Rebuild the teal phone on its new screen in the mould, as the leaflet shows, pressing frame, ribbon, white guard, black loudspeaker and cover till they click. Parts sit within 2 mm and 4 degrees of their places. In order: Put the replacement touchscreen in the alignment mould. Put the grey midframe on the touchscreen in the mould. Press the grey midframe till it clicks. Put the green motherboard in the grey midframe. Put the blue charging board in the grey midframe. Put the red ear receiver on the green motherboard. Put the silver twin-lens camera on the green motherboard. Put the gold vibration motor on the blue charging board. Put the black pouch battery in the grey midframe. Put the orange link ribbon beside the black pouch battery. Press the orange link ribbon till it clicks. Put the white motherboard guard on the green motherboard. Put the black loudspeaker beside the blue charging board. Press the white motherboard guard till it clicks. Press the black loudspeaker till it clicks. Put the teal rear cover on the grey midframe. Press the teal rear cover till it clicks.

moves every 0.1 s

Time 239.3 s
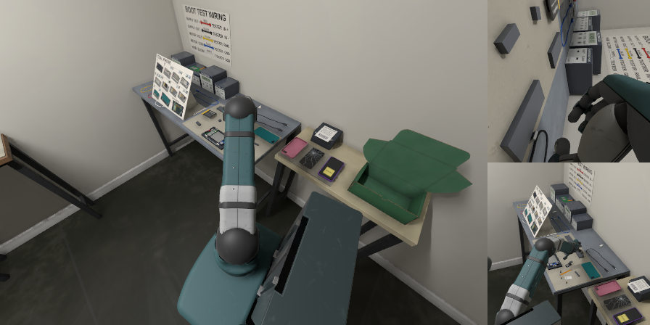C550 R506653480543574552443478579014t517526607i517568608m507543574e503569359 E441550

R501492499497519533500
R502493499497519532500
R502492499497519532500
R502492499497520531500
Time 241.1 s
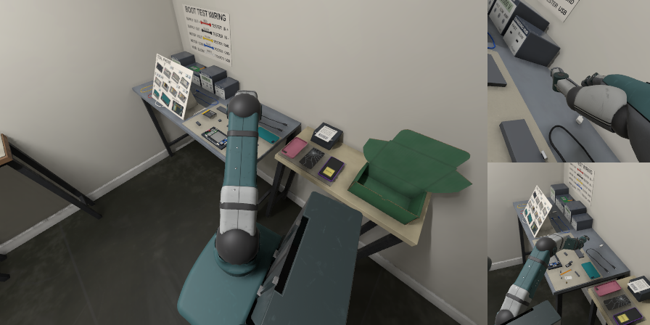C550 R506649478495594534512466593032t569592580i524639601m504640614e506566357 E441550

Rt494518485i503504496
Rt496501500i498493507m500500499
Rt496485511i492464525m499458518
Rt486471516i491433528m500412503
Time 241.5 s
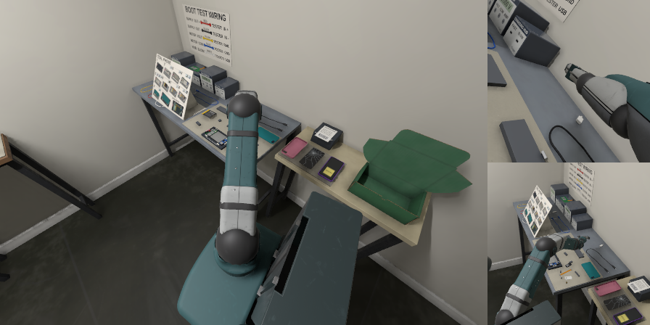C550 R506649478495594534512466593013t559594582i520621616m503623622e506566357 E441550

Rt474460509i495419516m502406466
Rt466459497i499444503m503441454
Rt476471493i501473497
Rt486484496i500494499m501497490
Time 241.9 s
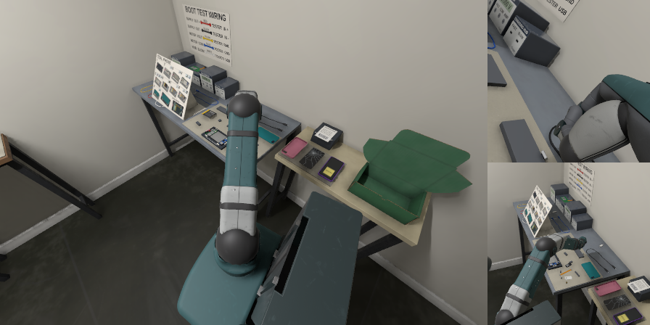C550 R506649478495594534512466593000t528549585i517552626m506544580e506566357 E441550

Rt494494497i500496499m500499494
R500502500t498498498i500496499m500500495
R500510500t498498499i500498499
R500519499t498498499i500498499
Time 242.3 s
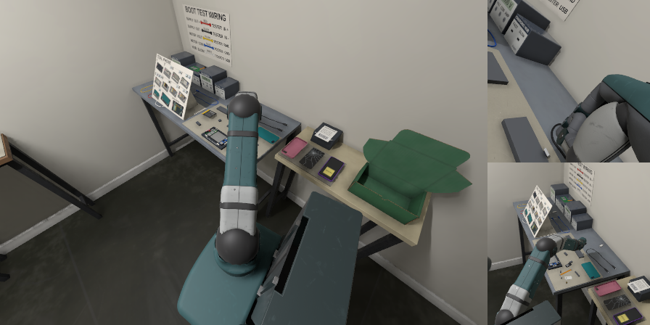C550 R506652478495594534512466593000t523545582i517549625m506544575e506567357 E441550

R500525499t499499498
R500526500t499500498i500501500
R500520500i500502501
R500512500i500502501
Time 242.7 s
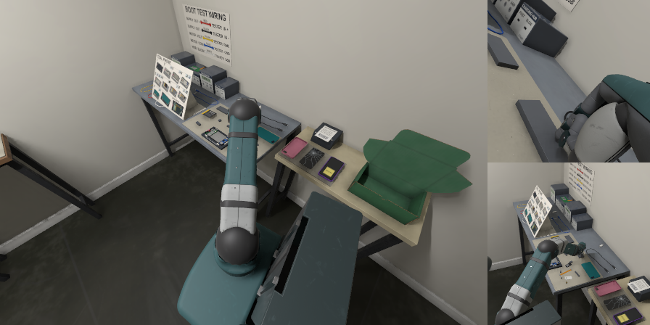C550 R506661478495594534512466593000t521544580i518547624m506544575e506572360 E441550

R500505500
R500501500
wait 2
R501500501
R502500503i499501500
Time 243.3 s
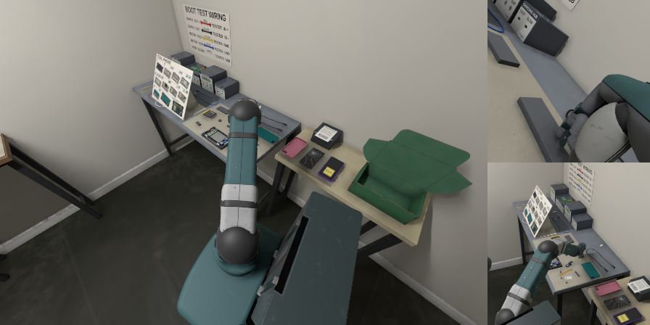C550 R506662478495594534512466593000t521544580i518548624m506544575e506573361 E441550

R503499503
R503499503500501500500
R502498502i500500501
R502498502i500499500
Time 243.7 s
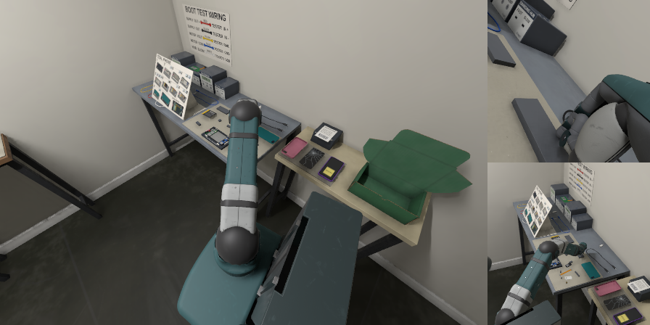C550 R507661479496594534513466593000t521544580i517549625m506544575e506573361 E441550

R502498502i500499500
R502498502
R502498502
R503499503
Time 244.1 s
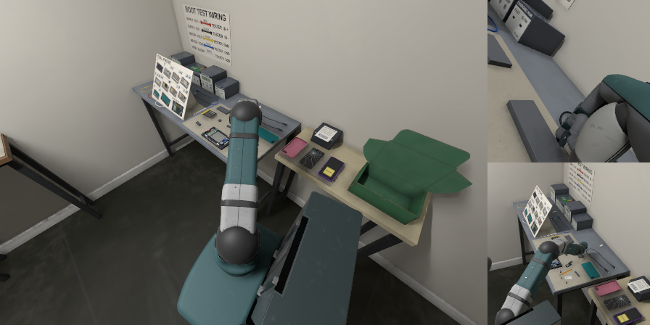C550 R508661480496594535513466593000t521544580i517548625m506544575e507574361 E441550

R503500503500501500500
R503500503
R503499503
R503499502
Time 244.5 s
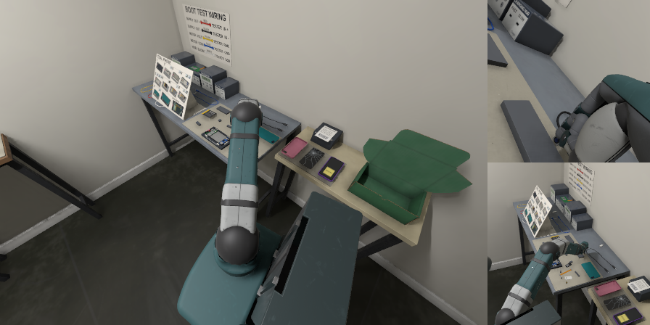C550 R510661482496594534514466593000t521544580i517548625m506544575e507575362 E441550

R503500502
R503500503
R502498503
R502496501
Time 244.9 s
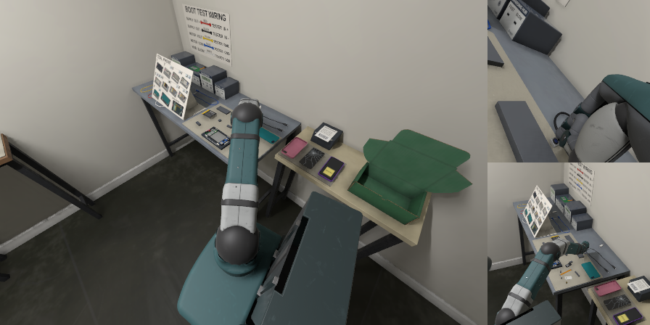C550 R511660483496594535514466593000t521544580i517548625m506544575e508576362 E441550

R500489497
R499482494
R497478492
R497480491
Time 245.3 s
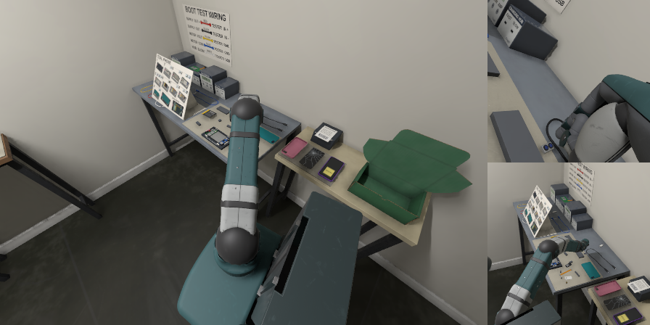C550 R510653480496594535514466593000t521544580i517548625m506544575e507571359 E441550

R498488495
R499496498
hold
hold
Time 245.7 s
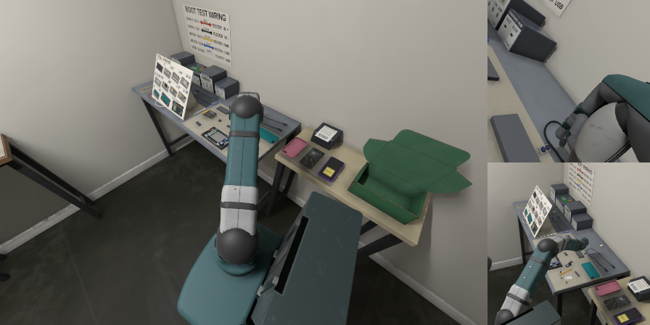C550 R510651479496594535514466593000t521544580i517548625m506544575e507568358 E441550

R503509506
R506520513500501500500
R508527515
R507526512
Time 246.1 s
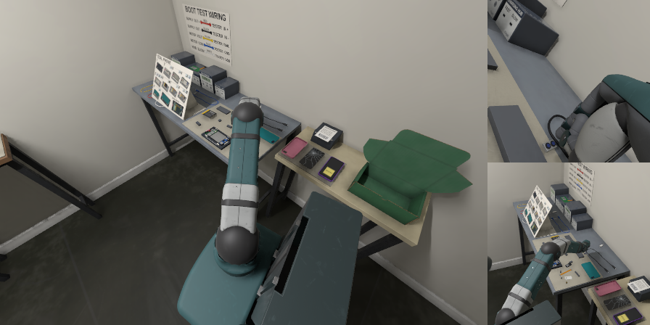C550 R512659484496594534515467593000t521544580i517548625m506544575e508575362 E441550

R504519505501501500500
R502512500
R504506495
R506503492500501500500
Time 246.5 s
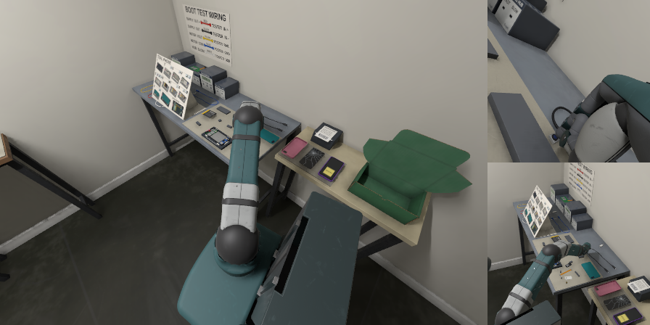C550 R514663484497593535516466593000t521544580i517549625m506544575e509579364 E441550

R507502490
R506502489499501500500
R506502489499501500500
R507502490i500498499
